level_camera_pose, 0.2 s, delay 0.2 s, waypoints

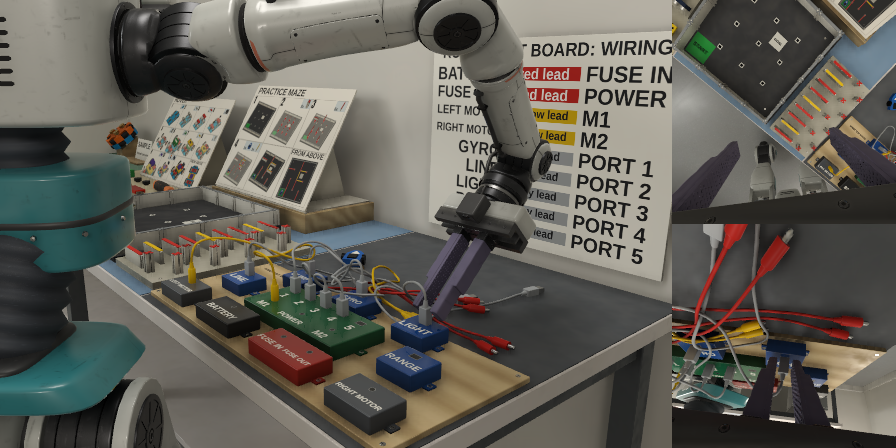R 127 311 771, -55 71 -44, 62 -1 -79, 21. L -353 33 1164, 0 100 0, 100 0 -4, 128. Base. Camera 364, 0 25 97, 100 0 0
R532578443445571456562499421021 L412508541500600500600500496128 B500500500

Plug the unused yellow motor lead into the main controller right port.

R534575445445571456563500422021
